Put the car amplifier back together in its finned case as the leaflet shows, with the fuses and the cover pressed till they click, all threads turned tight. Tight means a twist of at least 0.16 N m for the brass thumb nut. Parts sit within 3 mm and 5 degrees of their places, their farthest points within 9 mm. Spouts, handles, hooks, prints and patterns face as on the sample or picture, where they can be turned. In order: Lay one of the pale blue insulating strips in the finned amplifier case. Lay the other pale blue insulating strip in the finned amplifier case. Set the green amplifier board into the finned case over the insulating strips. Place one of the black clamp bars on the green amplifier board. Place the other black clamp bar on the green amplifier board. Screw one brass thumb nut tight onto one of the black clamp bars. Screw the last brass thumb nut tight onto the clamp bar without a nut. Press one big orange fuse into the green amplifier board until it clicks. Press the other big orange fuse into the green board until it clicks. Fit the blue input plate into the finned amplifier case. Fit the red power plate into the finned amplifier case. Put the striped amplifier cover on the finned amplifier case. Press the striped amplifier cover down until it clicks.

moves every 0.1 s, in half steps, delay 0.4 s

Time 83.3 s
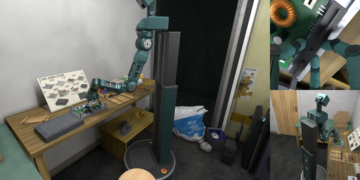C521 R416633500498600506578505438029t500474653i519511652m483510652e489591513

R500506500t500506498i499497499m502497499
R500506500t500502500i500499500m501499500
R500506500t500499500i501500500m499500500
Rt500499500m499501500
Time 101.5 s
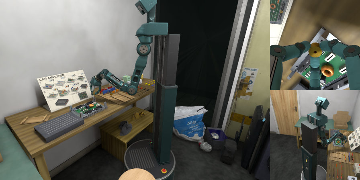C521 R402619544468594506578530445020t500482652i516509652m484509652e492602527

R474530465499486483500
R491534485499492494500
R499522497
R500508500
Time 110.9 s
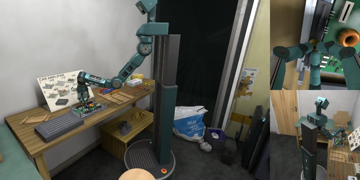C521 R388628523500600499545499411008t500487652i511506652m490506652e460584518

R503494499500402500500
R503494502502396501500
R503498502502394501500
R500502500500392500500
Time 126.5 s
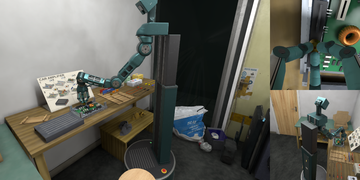C521 R388628523499600499536499407009t500487652i511506652m489506652e460584518

R502494501502402501500
R503494502500394500500m499500500
R502498501500394500500
R502502501502394501500
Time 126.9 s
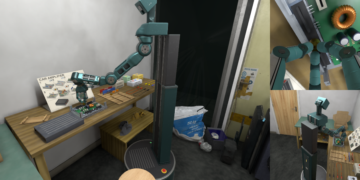C521 R388628523500600499501499400009t500487652i511507653m490506653e452576516

R501506503502394501500
R499508502500408500500
R501508503500482500500
R502510501500562500500i499499499
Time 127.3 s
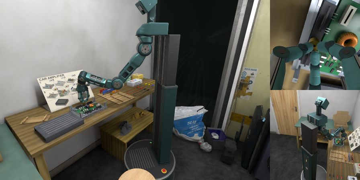C521 R388627523500600499572499430009t500487652i512507653m489506653e462586519

R501510498500600500500
R500510500501608498500
R499508502501610498500
R499508502501610498500
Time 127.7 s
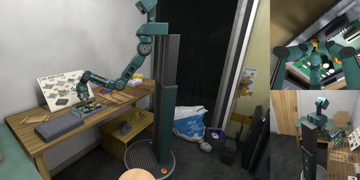C521 R388628523500600499587500451009t500487652i512507653m489506652e466589521

R501504503501610498500m498501502
R501498503502596497500m497502502
R501494503504522498500
R501492503503442499500
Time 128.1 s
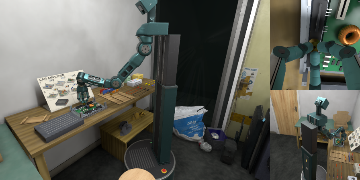C521 R388628523499600499536499407008t500487652i512507653m490506651e460584518

R503494499500402500500m500500499
R504496500500394500500m501500499
R503500502502392501500
R499502502502392501500
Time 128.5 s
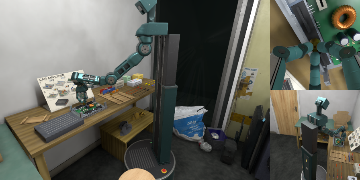C521 R388628523500600499501499400010t500487652i511506652m488507653e452576516

R499504502500394500500
R499506502500402500500
R501506503502438501500
hold
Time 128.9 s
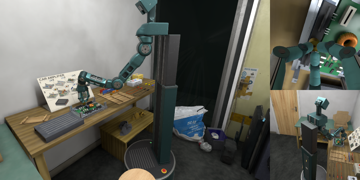C521 R388627523500600500572500431009t500487652i511506652m489507652e463586519

hold
hold
hold
hold
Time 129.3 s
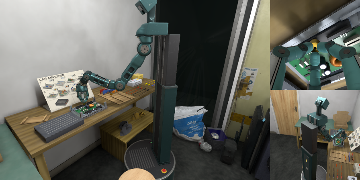C521 R388628524500600501598500481009t500487652i511506652m489507652e468591523

hold
R503502499
hold
Ri500500501m500500501
Rm500500501
R500502500498506499500
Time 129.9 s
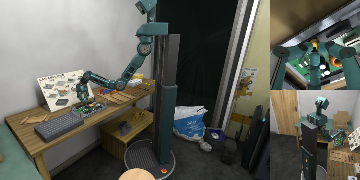C521 R388628524500600500598500481009t500487652i511506652m489507652e468591523

R500508500498544499500
R500512500500584500500i501501500
R501512498500604500500
R498512499501608498500
R498510499501608498500i502501501
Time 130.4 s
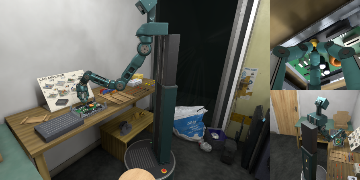C521 R388628524500600500597500475008t500487652i510506652m489506653e468590522

R499510502501608498500
R499506502501610498500m499501501
R501502503501594498500
R501498503501520498500i502501502
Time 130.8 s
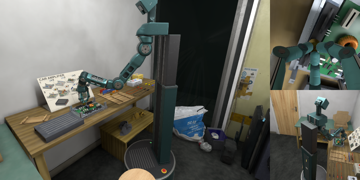C521 R388628523500600499561500421008t500487652i510506652m490506652e463586519

R501494503501440498500i502501502m498501501
R502494501500402500500i502501501
R503496499502392501500i501500500m499500500
R502500501502392501500i499500499m501500500
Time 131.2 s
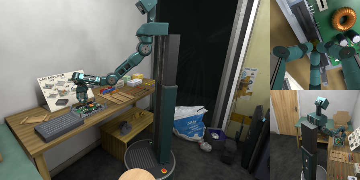C521 R388628523499600499490499401008t500487652i510506652m490506652e452576516

R499502502500394500500
R499504502500394500500
R499508502499408502500
R501510503499484502500
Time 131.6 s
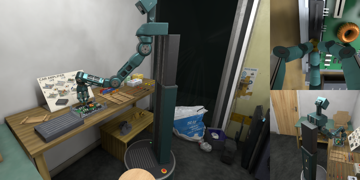C521 R389627523500600500548500412011t500487652i513507654m488507653e460584517

R502512501500562500500
R501512498501600498500
R500510500501610498500m499500500
R501510503501610498500
